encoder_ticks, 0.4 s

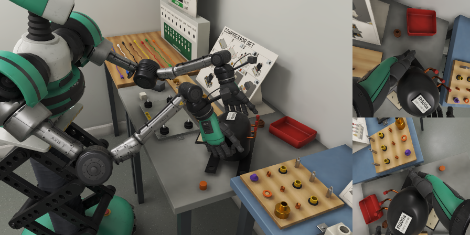R joints 54 6 -35 88 15 -93 147, 653 -11 917, 59 61 -53, 9 -71 -70, 0, tips 65 96 80, 24 81 104, 5 87 111, -14 84 106, -31 68 91. L joints 61 14 -24 73 41 -91 101, 671 87 917, 11 -81 -57, -39 -57 72, 0, tips 64 -95 80, 23 -80 105, 4 -86 110, -13 -83 106, -31 -69 91. Torso joints 218. Base. Camera 600 -788 1485, -14 83 -55, 99 16 -1
2662,2112,1648,3045,2216,989,3715,0,65,96,80,24,81,104,5,87,111,-14,84,106,-31,68,91,2741,2205,1771,2874,2512,1007,3196,0,64,-95,80,23,-80,105,4,-86,110,-13,-83,106,-31,-69,91,218,0,0,2048

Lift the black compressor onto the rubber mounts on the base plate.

2671,2098,1649,3055,2218,985,3727,0,64,96,80,24,81,104,5,71,108,-12,58,96,-31,68,91,2742,2197,1769,2901,2517,998,3216,0,64,-96,80,23,-80,105,5,-67,107,-12,-59,97,-31,-69,91,220,0,0,2048
